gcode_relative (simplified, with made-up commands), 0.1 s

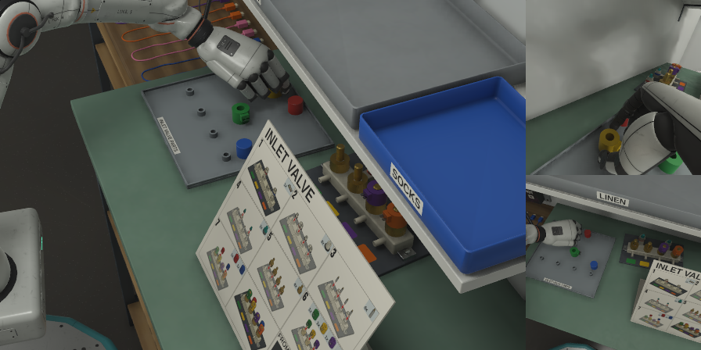R 724 327 32, 46 15 -88, 57 -81 15, 23, tips 21 35 176, 22 98 178, 9 62 105, -14 57 93, -30 55 84. Base. Camera 407 -1131 1130, 14 72 -68, 98 -22 -3

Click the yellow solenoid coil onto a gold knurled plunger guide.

G91 G1 X0.0 Y0.0 Z0.0 A0.0 B0.0 C0.0 S18.0
M100 (thumb) -1.3 -16.3 3.4
M100 (index) -1.3 16.8 3.5
M100 (middle) -0.4 -0.1 4.4
M100 (ring) 0.0 -1.2 5.0
M100 (little) 0.1 -1.0 4.0
